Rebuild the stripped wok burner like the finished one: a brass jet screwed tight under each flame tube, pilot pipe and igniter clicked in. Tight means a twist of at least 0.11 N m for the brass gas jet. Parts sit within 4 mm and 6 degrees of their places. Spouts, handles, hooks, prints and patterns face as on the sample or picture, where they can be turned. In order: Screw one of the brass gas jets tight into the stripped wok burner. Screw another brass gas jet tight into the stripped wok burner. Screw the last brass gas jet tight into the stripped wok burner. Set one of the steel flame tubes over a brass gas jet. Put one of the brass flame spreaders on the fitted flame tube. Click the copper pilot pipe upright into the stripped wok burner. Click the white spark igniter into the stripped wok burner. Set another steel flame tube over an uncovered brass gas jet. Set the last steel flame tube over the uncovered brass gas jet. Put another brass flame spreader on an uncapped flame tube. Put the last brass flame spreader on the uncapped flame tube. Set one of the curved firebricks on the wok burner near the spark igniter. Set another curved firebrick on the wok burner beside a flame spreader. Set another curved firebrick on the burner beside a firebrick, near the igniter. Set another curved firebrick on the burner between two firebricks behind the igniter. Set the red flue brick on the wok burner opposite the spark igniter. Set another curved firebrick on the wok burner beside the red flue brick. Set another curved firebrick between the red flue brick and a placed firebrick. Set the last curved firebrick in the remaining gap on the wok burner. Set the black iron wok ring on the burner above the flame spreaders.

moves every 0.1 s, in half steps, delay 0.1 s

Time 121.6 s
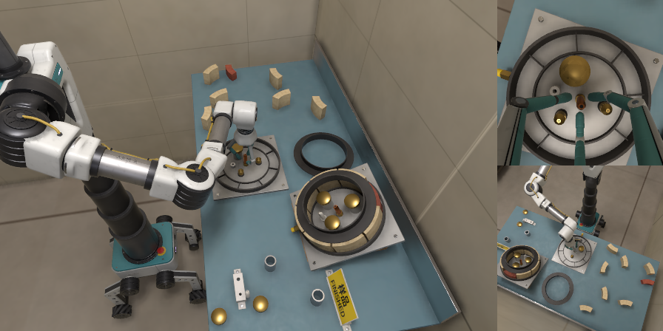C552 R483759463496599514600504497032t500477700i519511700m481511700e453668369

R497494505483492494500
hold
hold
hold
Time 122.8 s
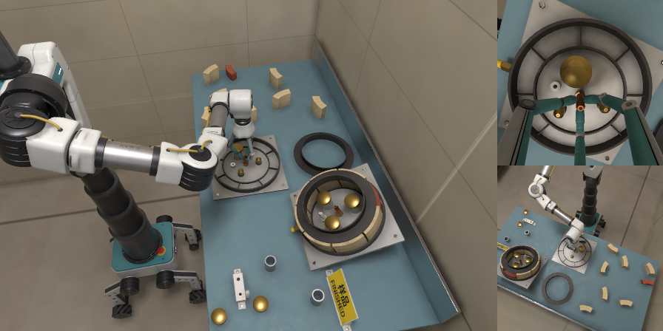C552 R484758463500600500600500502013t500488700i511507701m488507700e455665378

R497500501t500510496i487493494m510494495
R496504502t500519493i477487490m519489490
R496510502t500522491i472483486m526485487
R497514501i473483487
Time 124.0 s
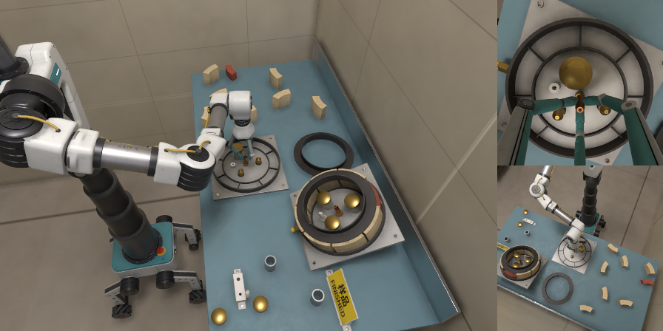C552 R483759463501600501600499502008t500490698i508506698m490506698e454666379

R498516499
R498508499
R498498499
R498492499
R498492499
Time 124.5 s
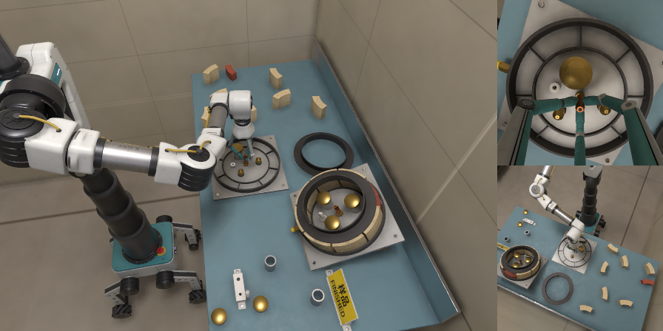C552 R483759463500600500600500502009t500490698i509506698m490506698e454666379

R497492501
Rt500523491i472483486m527484487
Rt500521492i473484487m525485488
hold
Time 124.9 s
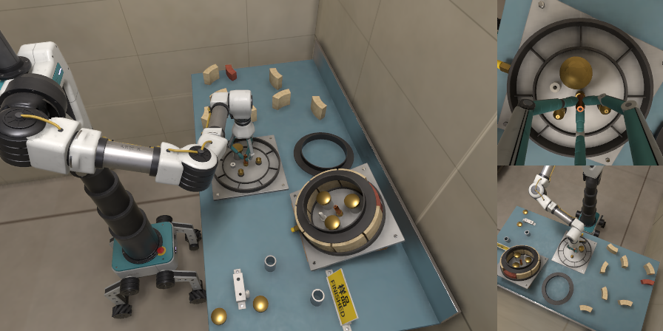C552 R483759463500600500600500502009t500490698i509506699m490506698e455666378

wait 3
R498492499
R498490499
hold
Rt500524490i469482484m529483485
Rt500527489i466480481m532481483
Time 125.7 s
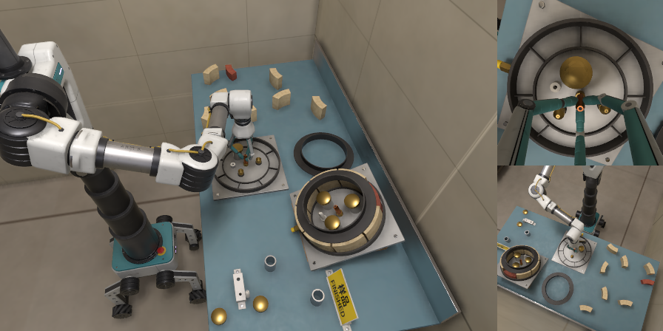C552 R483759463500600500600500502009t500490698i509506699m490506699e455666378

Rt500530487i463478478m535479480
hold
R498492499t500515494i480488491m519489492
Rt500499500i500500501m500500501
R498494499t500499500i501500500m499500500
Rt500498500i501501500m499501500
Rt500499500i501501499m498501499
Rt500498499i501501499
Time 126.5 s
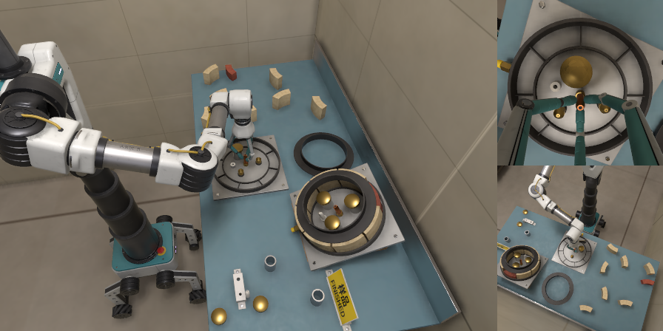C552 R483758463500600500600500502014t500487699i512507700m489507699e455665377

Rt500495500i505503499m496502500
Rm496502501
hold
Rt500498501
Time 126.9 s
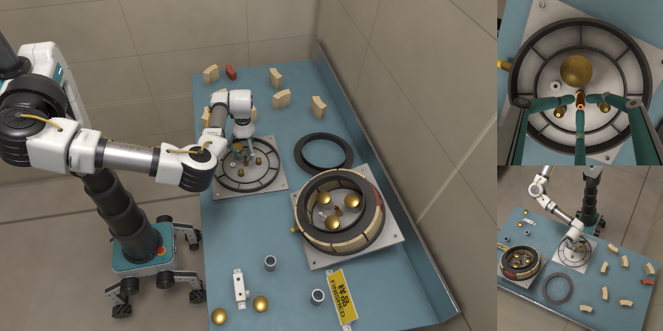C552 R484758463500600500600500502023t500482699i516509699m485509699e455665378

R496500502
R496502502
R496502502
R498502503
hold
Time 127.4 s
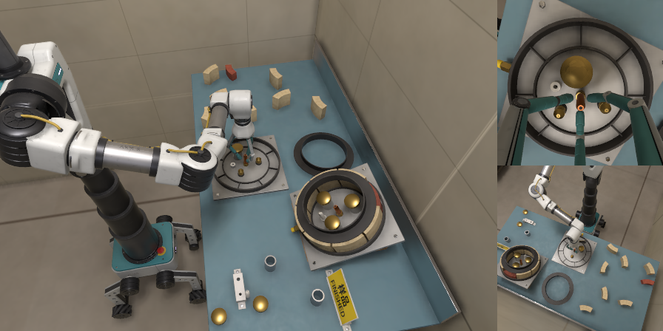C552 R483759463500600500600500502026t500480700i517510699m484509700e455666378

hold
hold
R497482501500494500500
R497464498500488500500
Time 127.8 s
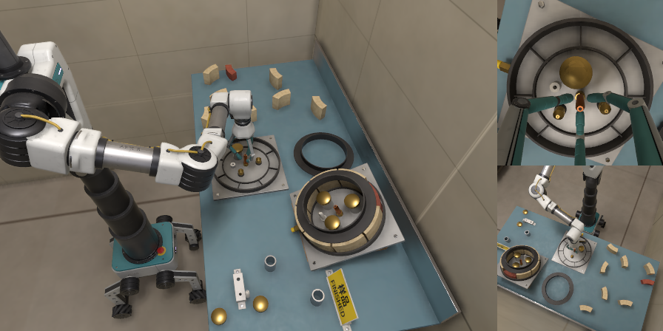C552 R483758463500600500600500503026t500480700i517510699m484509700e455666378

R498438485498472499500e515460476
R497424463498456499500t500498500i502501501m497502500e517450454
R499436422500436500500e513448417
R501462383500422500500e503456384
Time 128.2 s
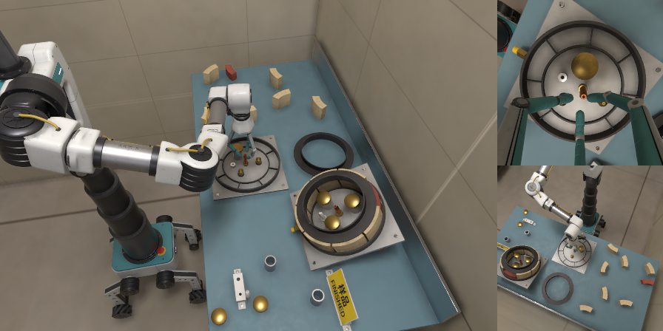C552 R483749459501600500598499521029t500479700i518511699m483510700e456660374

R501486357499414502500
R500494347499410502500
R499498345499408502500
R499498345497408501500e462464367
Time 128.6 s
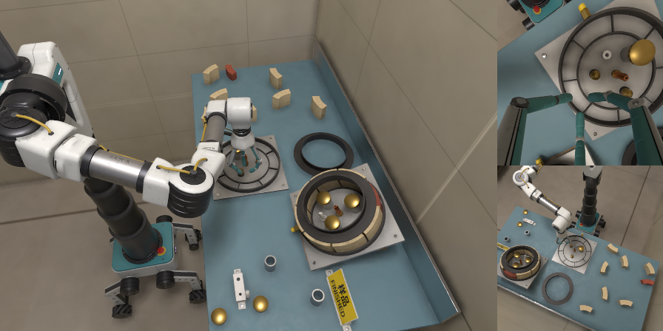C552 R484746435500600500575499566031t500478700i519511700m481511700e456654353

R499498345498408499500
R498496346498410499500
R498498346499410502500
R498498346499408502500
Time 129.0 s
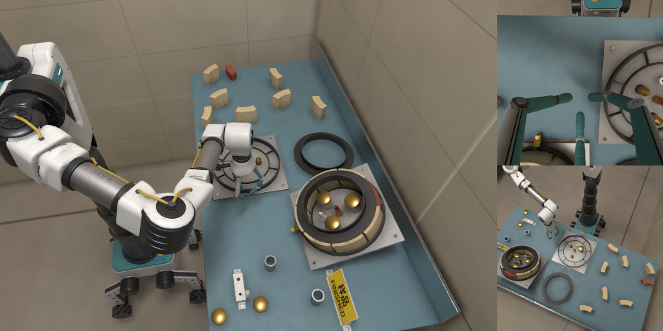C552 R484746404501600500523499597031t500478700i519511700m481511700e445647325

R501498346497408501500e432464400
R501496346498408499500
R501496346498408499500
R499496345497408501500
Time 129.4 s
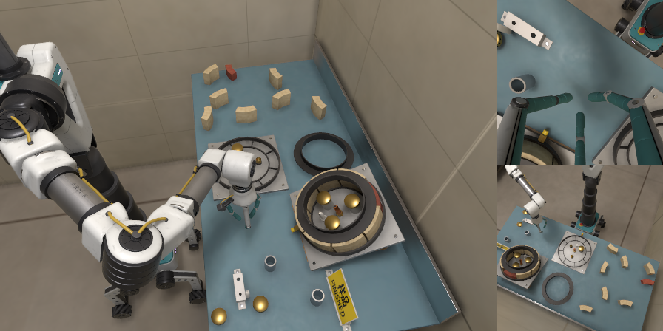C552 R484746380501600500475500597031t500478700i519511700m481511700e436642311

R499498345497408501500
R499498345497408501500
R499496345500408500500
R497500351500408500500
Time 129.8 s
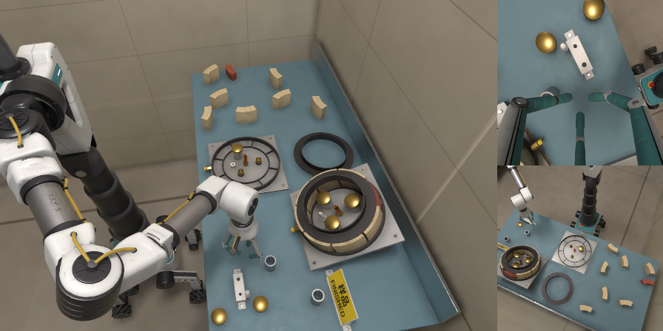C552 R484746349500600500424500565031t500478700i519511700m481511700e418638296

R499516371500414500500
R499536401498422499500e473496483
R499546441498442499500
R498542473498460499500
